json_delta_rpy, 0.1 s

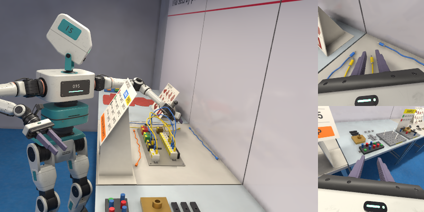R 576 -357 206, 85 23 -47, 26 -96 0, 44. L 376 813 75, -10 83 -56, 99 12 0, 32. Base. Camera 1612 -978 752, -61 75 -25, 75 65 11

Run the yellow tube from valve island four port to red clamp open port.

{"left": {"position": {"x": -0.6, "y": 0.9, "z": -6.8}, "rotation": {"roll": 0.7, "pitch": 0.1, "yaw": 0.4}}}
